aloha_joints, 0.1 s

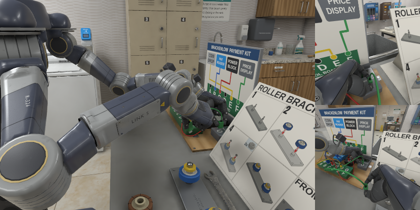R joints 66 62 -78 98 78 -57 29, 525 -179 140, -5 57 -82, 100 10 0, 5, tips 7 32 124, 16 59 125, 6 45 63, -10 43 56, -22 42 51. L joints -2 54 -37 51 33 -46 37, 693 -69 79, 7 -52 -85, -99 3 -10, 6, tips 16 -32 125, 16 -61 126, 7 -45 63, -10 -43 56, -22 -42 51. Torso joints 565. Base. Camera 305 -746 426, 18 92 -35, 98 -19 0
[-0.034, 0.951, -0.654, 0.896, 0.577, -0.806, 0.652, 0.06, 0.016, -0.032, 0.125, 0.016, -0.061, 0.126, 0.007, -0.045, 0.063, -0.010, -0.043, 0.056, -0.022, -0.042, 0.051, 1.156, 1.089, -1.369, 1.712, 1.370, -0.995, 0.511, 0.05, 0.007, 0.032, 0.124, 0.016, 0.059, 0.125, 0.006, 0.045, 0.063, -0.010, 0.043, 0.056, -0.022, 0.042, 0.051, 0.565, 0.000, 0.000, 0.000]

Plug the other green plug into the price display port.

[-0.039, 0.955, -0.650, 0.890, 0.576, -0.812, 0.665, 0.00, 0.016, -0.044, 0.121, 0.018, -0.048, 0.122, 0.007, -0.045, 0.063, -0.010, -0.043, 0.055, -0.021, -0.041, 0.051, 1.156, 1.089, -1.369, 1.712, 1.370, -0.995, 0.510, 0.00, 0.011, 0.044, 0.121, 0.018, 0.048, 0.122, 0.006, 0.045, 0.063, -0.010, 0.043, 0.056, -0.022, 0.042, 0.051, 0.565, 0.000, 0.000, 0.000]
